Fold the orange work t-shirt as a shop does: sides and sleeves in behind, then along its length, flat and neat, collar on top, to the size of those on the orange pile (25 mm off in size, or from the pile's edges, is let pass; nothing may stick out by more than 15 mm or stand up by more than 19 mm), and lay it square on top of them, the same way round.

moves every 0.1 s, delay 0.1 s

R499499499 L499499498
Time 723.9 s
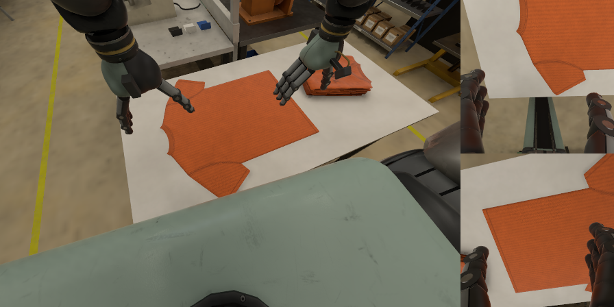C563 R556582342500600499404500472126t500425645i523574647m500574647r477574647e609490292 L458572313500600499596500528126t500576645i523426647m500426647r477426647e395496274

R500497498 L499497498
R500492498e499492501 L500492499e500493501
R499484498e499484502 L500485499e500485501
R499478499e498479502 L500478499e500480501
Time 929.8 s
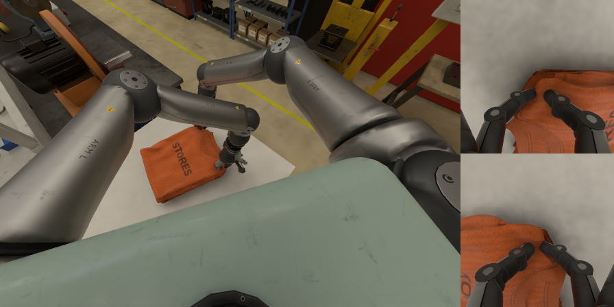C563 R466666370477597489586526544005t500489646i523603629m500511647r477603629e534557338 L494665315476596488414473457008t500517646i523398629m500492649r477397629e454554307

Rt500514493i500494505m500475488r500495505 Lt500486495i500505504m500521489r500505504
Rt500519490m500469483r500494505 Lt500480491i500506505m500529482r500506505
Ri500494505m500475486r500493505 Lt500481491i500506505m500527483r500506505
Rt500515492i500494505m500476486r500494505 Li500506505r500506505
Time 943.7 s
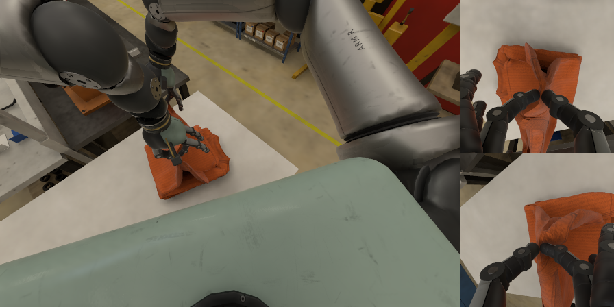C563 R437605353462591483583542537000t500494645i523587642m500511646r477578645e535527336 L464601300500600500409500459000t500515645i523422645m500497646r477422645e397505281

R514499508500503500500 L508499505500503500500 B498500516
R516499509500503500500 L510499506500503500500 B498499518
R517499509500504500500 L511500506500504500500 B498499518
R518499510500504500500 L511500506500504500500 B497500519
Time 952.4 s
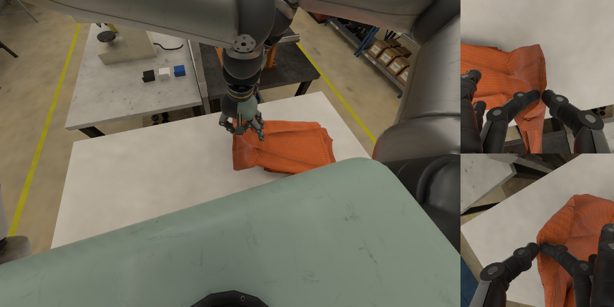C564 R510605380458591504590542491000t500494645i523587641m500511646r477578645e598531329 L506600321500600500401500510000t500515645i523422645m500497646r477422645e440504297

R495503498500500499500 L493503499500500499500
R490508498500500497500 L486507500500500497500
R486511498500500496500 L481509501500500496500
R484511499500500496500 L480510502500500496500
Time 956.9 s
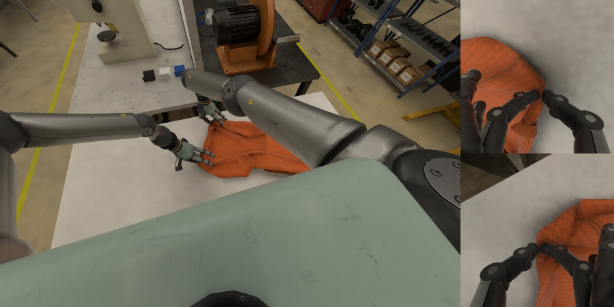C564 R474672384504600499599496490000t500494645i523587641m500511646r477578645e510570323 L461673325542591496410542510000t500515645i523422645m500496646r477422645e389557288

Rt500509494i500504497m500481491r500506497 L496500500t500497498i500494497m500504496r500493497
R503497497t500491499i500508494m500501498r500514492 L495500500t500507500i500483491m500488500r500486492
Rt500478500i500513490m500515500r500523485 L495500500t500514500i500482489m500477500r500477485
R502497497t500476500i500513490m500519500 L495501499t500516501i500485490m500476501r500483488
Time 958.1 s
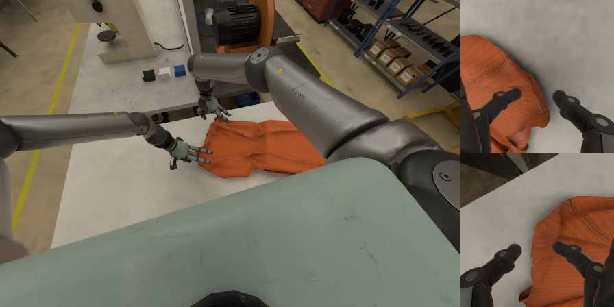C564 R477662383498600501599503489040t500470645i523600632m500528647r477603629e528558335 L456671326540591496409540510040t500529645i523403634m500472647r477397629e386557286

R526477495500500501500i500503497 L499491500500500502500
R532479496 L500490501501500502500i500496496
R537481496i500501499 L501489501501500502500
R540485496 L501489501500500502500i500499499
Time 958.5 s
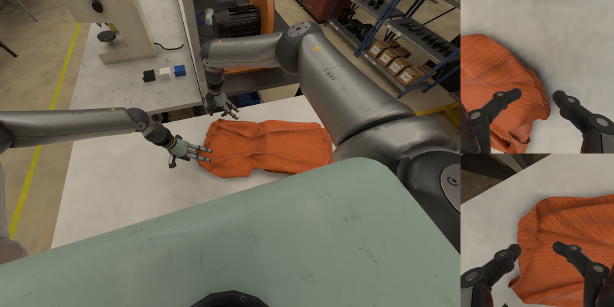C564 R488654382497600501599503489040t500470645i523603629m500528647r477603629e542551340 L456668326538592496408538510040t500529645i523398630m500472647r477397629e386555286

R540488496 L501489502500500502500i500498498
R539490496 L501490502500500502500
R538492495499500499500 L502490502500500502500i500496497
R538493495 L502490502
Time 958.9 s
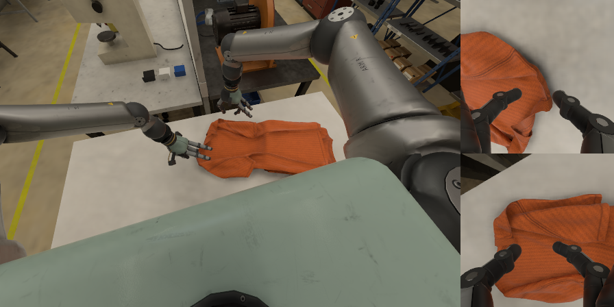C564 R507649381497600501599503489040t500470645i523603629m500528647r477603629e564545341 L456663328535594496407535510040t500529645i523400632m500472647r477397629e387551287

R537493495500500499500 L503490502500500501500i500497497
R536494495500500499500e524492495 L503490502500500502500i500499499
R535495495 L503490502
R534496496500500499500 L503491503500500502500
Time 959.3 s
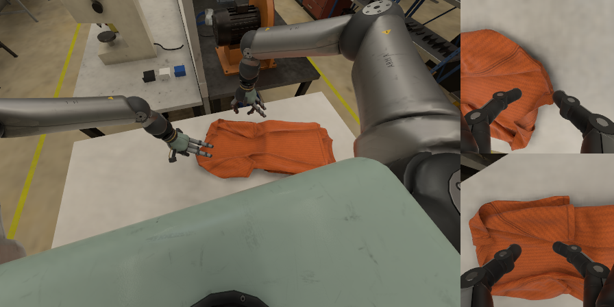C564 R522647379498600501599502489040t500470645i523603629m500528647r477603629e578543338 L457660329533594497406533510040t500529645i523397629m500472647r477397629e388549288

R532498495499500498500 L503493502
R529497496 L503492502501500501500
R526498496 L503494501
R516498497 L502496501500500501500
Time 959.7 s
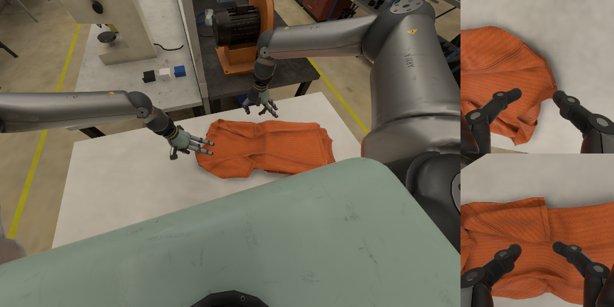C564 R534647378499600500599501489040t500470645i523603629m500528647r477603629e585542336 L458657330531595497406531510040t500530645i523397629m500472647r477397629e389548289

R506499498
hold
hold
hold
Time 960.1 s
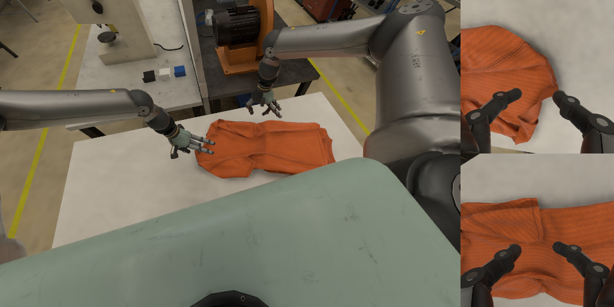C564 R537647377500600500599500489040t500470645i523603629m500528647r477603629e588542335 L458657331530595497405531510040t500530645i523397629m500472647r477397629e390547290

L500499498
R500499499
R499499500 L500499498
R498499500 L499499498
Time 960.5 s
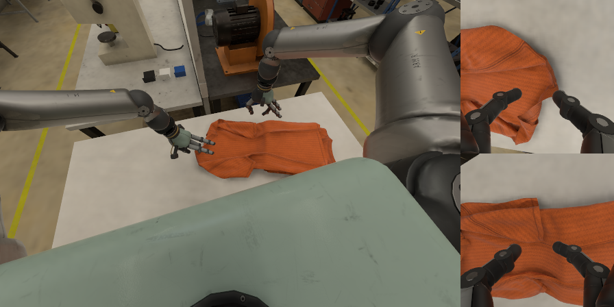C564 R537647377500600500599500489040t500470645i523603629m500528647r477603629e588542335 L458657331531595497405531510040t500530645i523397629m500472647r477397629e390547290

hold
hold
hold
R501499500500498500500t500502500m500498500 L506499504501500500500
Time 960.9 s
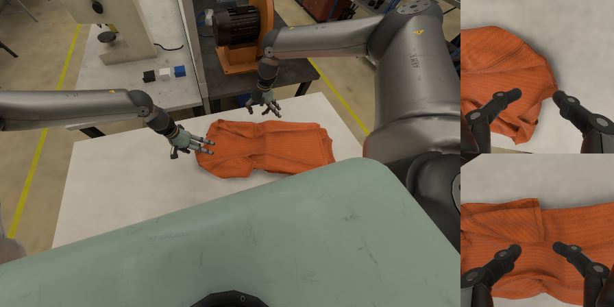C564 R536647378500600500599500489040t500470645i523603629m500528647r477603629e588542335 L458657331531595497405531510040t500530645i523397629m500472647r477397629e390547290

R502500501500497500500m500499500 L513500510502500501500
R503500502501497500500t500505499i500498501m500491498r500499501 L517500513503500502500
R504500503501496500500t500501500i500500501m500498500r500500499 L518501515504500502500
R504500503500495500500t500502499m500497499 L519502516504500502500
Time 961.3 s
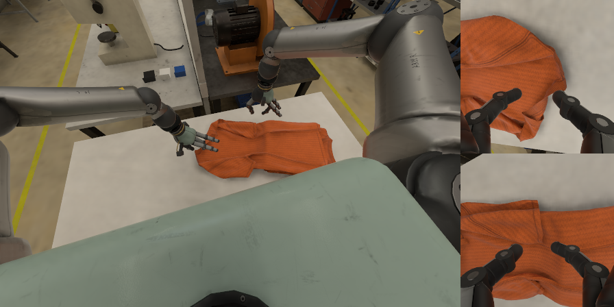C564 R537647379500600500600500495032t500473645i523601630m500523646r477602630e588541335 L465657336529596501405528511040t500530645i523397629m500472647r477397629e396548294

R504500503500495500500t500509498i500498502m500489497r500499501 L519502516504500502500e522503514
R504500503500495499500t500501500i500501500m500501500r500502498 L521503517505500502500e524503514
R504500503500495499500t500502500m500498500 L522504518505499502500e526504514
R503499504500495500500t500498501m500506502r500503497 L522504518505499502500
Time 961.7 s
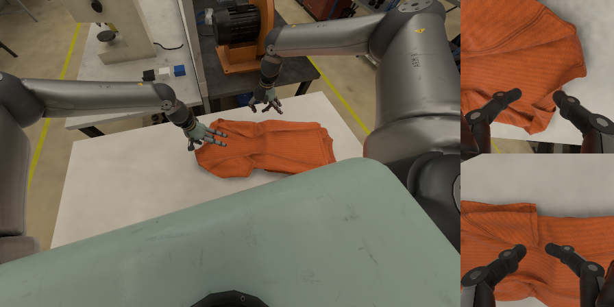C564 R539646381500600500600500501025t500476644i523602630m500519645r477600632e588541335 L472657343526596506404525512040t500530645i523397629m500472647r477397629e403548298

R504500503500495500500t500498501r500504496 L522505518505500502500
R504501503500495500500r500504496 L523506518505500502500
R504500504501494500500 L523507518505499502500
R504500503500494500500 L525507519504499502500
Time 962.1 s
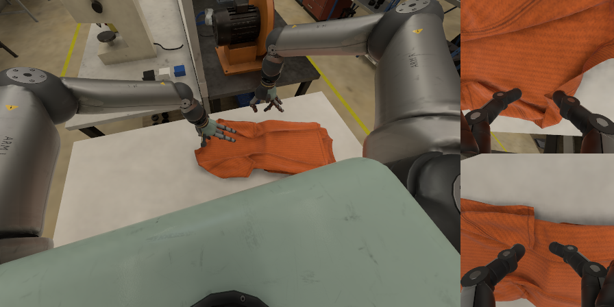C564 R541647383500600500600500509031t500475645i523603629m500523647r477600632e587541335 L482661352523597512403521513040t500530645i523397629m500472647r477397629e414551303

R504500503500495500500 L526508519504500502500
R503500503500495500500 L527510518505500501500
R503500503501495500500 L525511518505500501500e535512505
R503499503501496500500 L520511515504499501500
